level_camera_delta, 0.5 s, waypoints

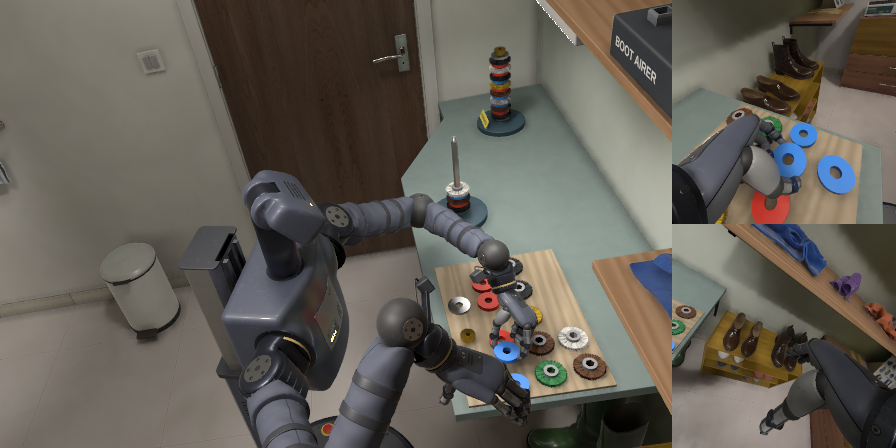R 79 870 590, 0 100 0, 98 0 -22, 96, tips 15 -12 123, 21 106 124, 4 106 125, -13 107 122, -28 104 102. L 193 1203 948, -34 87 -35, -75 -3 66, 34, tips 15 -11 124, 15 -77 125, 6 -44 66, -9 -40 58, -21 -40 53. Camera 1256, -11 62 77, 98 18 0

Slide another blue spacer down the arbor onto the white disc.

R500500501 L495432590500481499485t501486499i501512498m500499497r499499499l500499499
